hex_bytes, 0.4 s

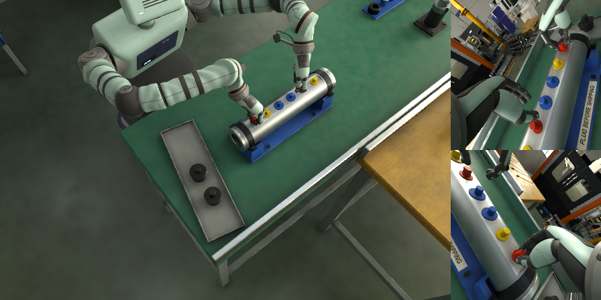R 73 1029 640, 0 100 0, 80 0 -60, 6, tips 13 30 105, 18 52 106, 3 47 106. L 219 999 750, 0 100 0, -13 0 99, 25, tips 13 -20 105, 18 -58 106, 3 -58 106. Base. Camera 1178, -2 89 45, 100 2 0

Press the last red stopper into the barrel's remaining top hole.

8037F78D0800800800FFF80182B7EF8007F67FF80B7E47E88058047FC800800800AEE800800800800800800800800800800800800
